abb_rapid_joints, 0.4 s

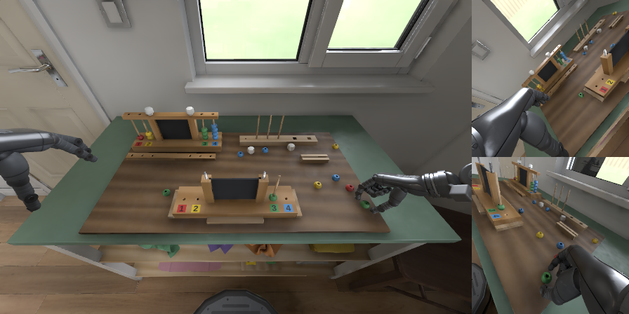R joints 113 92 -117 102 124 -52 -29, 408 -394 28, -18 31 -93, 87 50 0, 19, tips 15 23 125, 15 71 125, 6 43 74, -10 40 66, -21 39 60. L joints 111 94 -67 133 97 -82 27, 355 332 223, 0 0 -100, -97 26 0, 96, tips 15 12 123, 21 -106 124, 4 -106 125, -13 -107 122, -28 -104 102. Torso joints 185. Base. Head 0 37. Camera 158 -1 488, 69 0 -72, 0 -100 0
T_ROB_R: MoveAbsJ [113.3,91.9,-116.6,101.6,124.0,-52.1,-29.4], vmax, fine, tool0;
T_ROB_R: g_MoveTo 19.0;
T_ROB_R: Set_thumb [15.0,23.0,124.9];
T_ROB_R: Set_index [15.1,70.9,125.2];
T_ROB_R: Set_middle [6.2,43.3,73.9];
T_ROB_R: Set_ring [-9.6,40.1,66.0];
T_ROB_R: Set_little [-21.4,39.4,59.6];
T_ROB_L: MoveAbsJ [110.6,93.5,-67.0,132.9,96.8,-82.3,27.1], vmax, fine, tool0;
T_ROB_L: g_MoveTo 96.0;
T_ROB_L: Set_thumb [15.1,12.0,123.1];
T_ROB_L: Set_index [21.1,-105.7,124.2];
T_ROB_L: Set_middle [4.0,-106.2,125.3];
T_ROB_L: Set_ring [-12.5,-106.9,121.6];
T_ROB_L: Set_little [-28.1,-104.4,102.2];
Set_torso [184.7];
Set_base [0.0,0.0,0.0];
Set_head [-0.1,37.1];

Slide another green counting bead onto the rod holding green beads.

T_ROB_R: MoveAbsJ [113.0,91.8,-116.8,101.6,124.0,-51.7,-29.6], vmax, fine, tool0;
T_ROB_R: g_MoveTo 14.8;
T_ROB_R: Set_thumb [15.4,27.7,123.0];
T_ROB_R: Set_index [16.1,65.8,124.2];
T_ROB_R: Set_middle [6.1,43.5,73.7];
T_ROB_R: Set_ring [-9.6,40.1,65.0];
T_ROB_R: Set_little [-21.4,39.4,58.6];
Set_base [0.1,-0.1,0.0];
